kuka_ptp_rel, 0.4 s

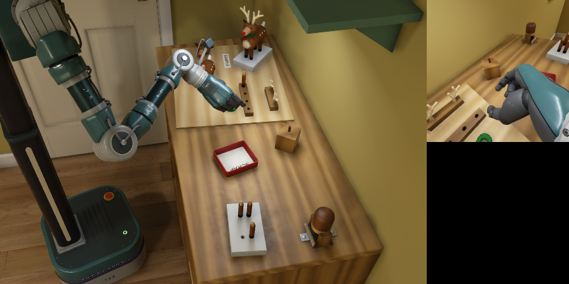R joints 10 38 -23 114 -14 -89 128, 547 -310 112, 69 1 -72, 6 -100 3, 20, tips 15 22 124, 15 71 125, 6 44 74, -10 40 66, -22 39 59. Torso joints 821. Base. Camera -16 -1207 1028, 32 61 -72, 88 -47 0

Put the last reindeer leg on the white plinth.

PTP_REL {A1 6.14, A2 -8.78, A3 -7.78, A4 -6.52, A5 -6.18, A6 3.52, A7 0.82}
GRIP(19.9)
